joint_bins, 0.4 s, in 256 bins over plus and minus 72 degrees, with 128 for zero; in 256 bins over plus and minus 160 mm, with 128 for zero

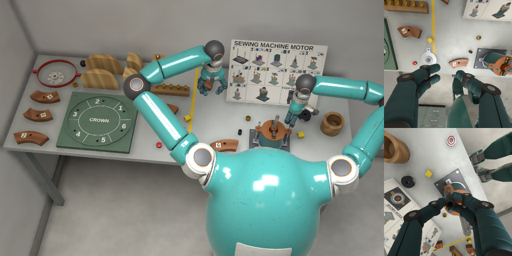R joints 104 62 -75 123 101 -86 -68, 373 -116 211, 0 1 -100, -88 47 0, 8, tips 0 -12 145, 12 15 146, -12 12 146. L joints 115 78 -78 113 -67 94 -28, 412 219 306, 0 1 -100, 1 -100 -1, 30, tips 0 24 145, 12 -23 147, -12 -23 147. Torso joints 459. Base. Camera -605 172 1668, 52 7 -85, 11 -99 -1

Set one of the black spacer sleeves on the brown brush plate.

127 128 127 128 127 128 128 0 128 128 128 128 128 128 128 128 128 128 128 128 128 128 128 128 60 128 128 128 128 128 128 128 128 128 128 128 128 128
